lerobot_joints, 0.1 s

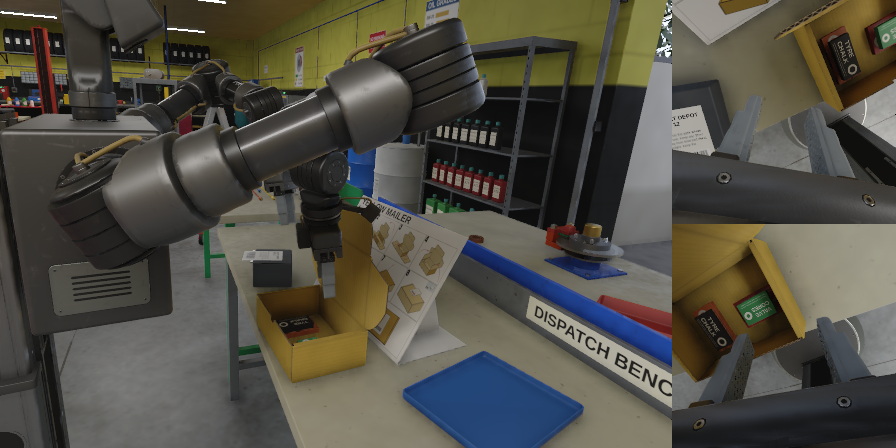R joints 118 26 -102 139 -70 8 40, 396 -145 1012, 14 9 -99, -27 -96 -12, 58. L joints 125 40 -115 127 -59 16 -42, 449 202 1030, 8 -22 -97, -66 -75 11, 40. Torso joints 706. Base. Camera 78 -797 1327, 44 86 -28, 90 -44 5
{"right_j1.pos": 118.2, "right_j2.pos": 25.6, "right_j3.pos": -101.6, "right_j4.pos": 138.7, "right_j5.pos": -70.0, "right_j6.pos": 7.8, "right_j7.pos": 39.8, "right_grip.pos": 52, "left_j1.pos": 124.8, "left_j2.pos": 39.7, "left_j3.pos": -114.8, "left_j4.pos": 127.0, "left_j5.pos": -59.1, "left_j6.pos": 15.9, "left_j7.pos": -41.7, "left_grip.pos": 36, "t1.pos": 705.5, "forward.pos": 0.0, "left.pos": 0.0, "turn_left.pos": 0.0}

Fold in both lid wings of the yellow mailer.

{"right_j1.pos": 118.6, "right_j2.pos": 32.6, "right_j3.pos": -100.5, "right_j4.pos": 135.8, "right_j5.pos": -69.1, "right_j6.pos": 10.4, "right_j7.pos": 2.3, "right_grip.pos": 52, "left_j1.pos": 125.2, "left_j2.pos": 35.8, "left_j3.pos": -115.4, "left_j4.pos": 119.7, "left_j5.pos": -57.8, "left_j6.pos": 21.6, "left_j7.pos": -62.4, "left_grip.pos": 36, "t1.pos": 706.1, "forward.pos": 0.0, "left.pos": 0.0, "turn_left.pos": 0.0}
